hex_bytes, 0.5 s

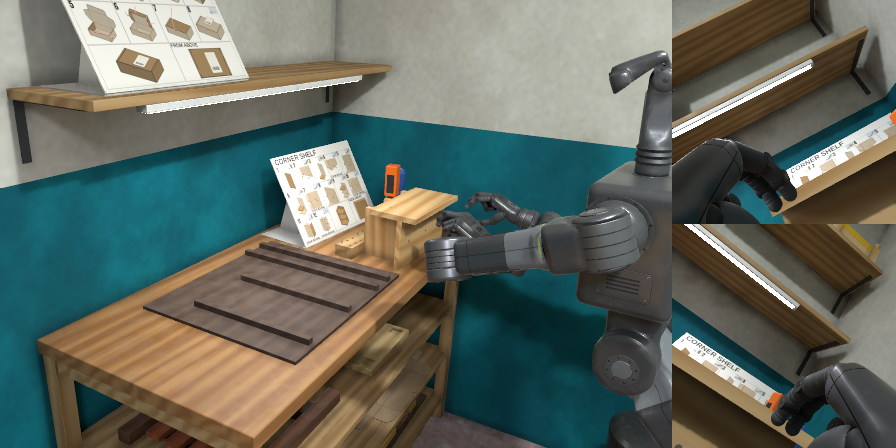R 439 550 1673, -77 47 43, -39 -88 26, 38, tips 15 21 125, 23 73 125, 6 73 125, -10 40 66, -22 39 59. L 323 549 1502, -60 45 66, 39 89 -26, 38, tips 15 -20 124, 24 -73 125, 6 -74 125, -10 -40 66, -21 -39 60. Base. Camera 689, 1 34 94, 100 -3 0

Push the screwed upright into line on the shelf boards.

7E38399C44868037D499A80080080080080080080080080080080080080080080079C7C39B4B737FF8BF99A800800800800800800800800800800800800800800800800800800
